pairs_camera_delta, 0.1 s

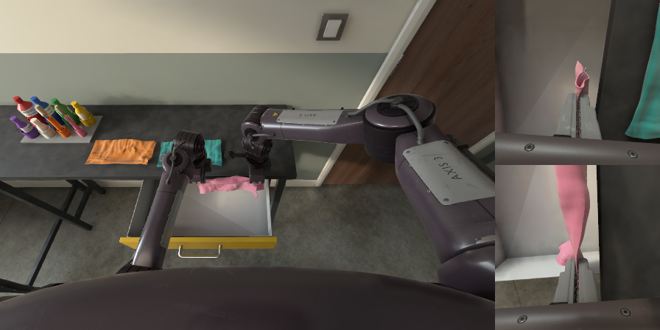R 30 52 778, 1 54 84, 0 -84 54, 3. L -162 52 778, 0 53 85, 0 -85 53, 2. Base. Head 0 57. Camera 1568, 0 -54 -84

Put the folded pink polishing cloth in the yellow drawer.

R: position x=+0 y=+15 z=+25 rotation rx=+0.1 ry=-0.1 rz=+0.1 grip=-1 | L: position x=+0 y=+14 z=+24 rotation rx=+0.1 ry=+0.0 rz=+0.0 grip=+2 | base forward=+0 left=+0 turn_left=+0.0 | head pan=+0.1 tilt=+0.0
